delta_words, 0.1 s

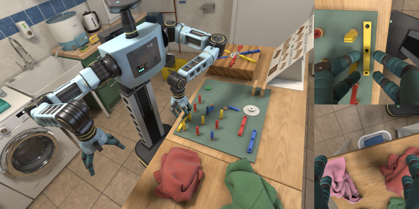R -293 518 322, 0 100 0, 73 0 69, 112, tips 19 -66 131, 19 66 131, -19 66 131, -19 -66 131. L -2 684 632, 0 100 1, -87 0 50, 18, tips 19 17 131, 19 -17 131, -19 -17 131, -19 18 131. Base. Camera 776, -13 68 72, 98 19 0

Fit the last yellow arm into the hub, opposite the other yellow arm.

R right 0 tipaway 0 L left 1 down 3 near 1 cw 1 close 1t500500500i500500500m500500500r500501500 B500500500
